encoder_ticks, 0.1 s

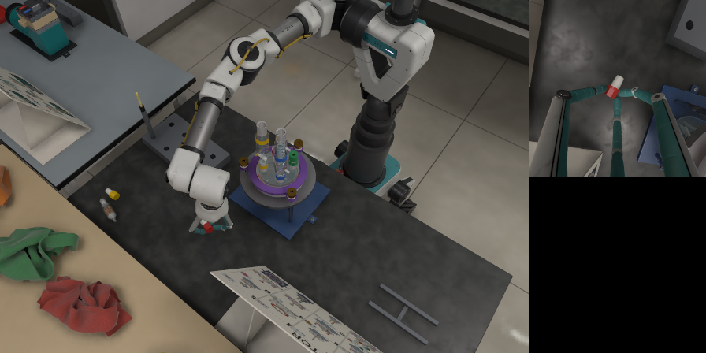R joints 107 1 -116 36 -74 88 37, 734 -25 63, -2 -21 -98, -100 8 0, 18, tips 0 -29 202, 8 3 200, -7 3 199. Torso joints 222. Base. Camera 986 511 1130, -37 -43 -82, -74 67 -2
3265,2056,724,2456,1204,3055,2469,18,0,-29,202,8,3,200,-7,3,199,222,0,0,2048

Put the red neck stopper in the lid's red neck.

3309,2228,765,2672,1232,2997,2503,3,0,-19,200,8,-4,199,-6,-5,197,222,0,0,2048
